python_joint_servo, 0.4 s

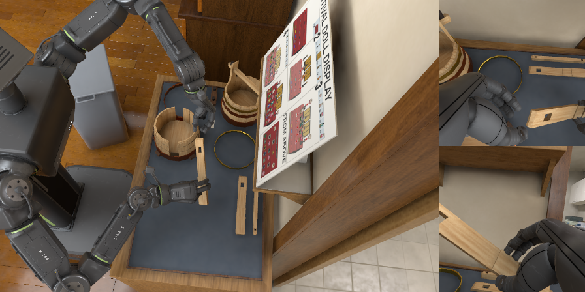R joints 33 41 -52 123 -9 -50 97, 547 -60 152, 54 57 -61, 82 -22 52, 26, tips 12 20 104, 20 59 106, 5 59 105, -8 35 47, -18 35 43. L joints 125 37 -121 101 112 -56 97, 526 81 248, -23 -63 -75, -75 -38 54, 20, tips 12 -23 105, 20 -56 105, 6 -56 106, -8 -34 55, -18 -33 50. Torso joints 620. Base. Camera 571 -463 1183, 2 46 -89, 99 8 6
right.servo_j([0.577, 0.707, -0.905, 2.148, -0.162, -0.875, 1.685])
right.gripper.move(0.026)
right.move_thumb(0.012, 0.020, 0.104)
right.move_index(0.020, 0.059, 0.106)
right.move_middle(0.005, 0.059, 0.105)
right.move_ring(-0.008, 0.035, 0.047)
right.move_little(-0.018, 0.035, 0.043)
left.servo_j([2.189, 0.653, -2.116, 1.765, 1.956, -0.972, 1.701])
left.gripper.move(0.020)
left.move_thumb(0.012, -0.023, 0.105)
left.move_index(0.020, -0.056, 0.105)
left.move_middle(0.006, -0.056, 0.106)
left.move_ring(-0.008, -0.034, 0.055)
left.move_little(-0.018, -0.033, 0.050)
torso.move(0.620)
base.move(0.000, 0.000, 0.000)

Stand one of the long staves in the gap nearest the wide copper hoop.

right.gripper.move(0.011)
right.move_thumb(0.013, 0.032, 0.101)
right.move_index(0.019, 0.053, 0.104)
right.move_middle(0.005, 0.054, 0.104)
right.move_ring(-0.008, 0.035, 0.048)
right.move_little(-0.018, 0.034, 0.043)
left.servo_j([2.195, 0.538, -2.148, 1.697, 2.001, -1.022, 2.007])
left.move_index(0.020, -0.055, 0.105)
left.move_middle(0.006, -0.055, 0.106)
left.move_ring(-0.009, -0.034, 0.055)
left.move_little(-0.017, -0.033, 0.050)
